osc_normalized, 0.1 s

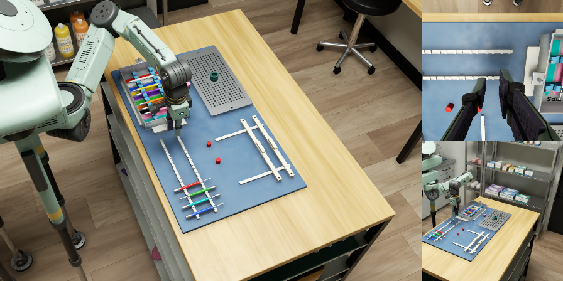R 540 -98 113, 0 0 -100, 1 100 0, 20. Base. Camera 186 -983 1289, 30 54 -79, 91 -41 6

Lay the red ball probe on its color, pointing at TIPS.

[-0.007, -0.142, -0.011, 0.000, 0.000, 0.000, 0.67, 0.000, 0.000, 0.000]
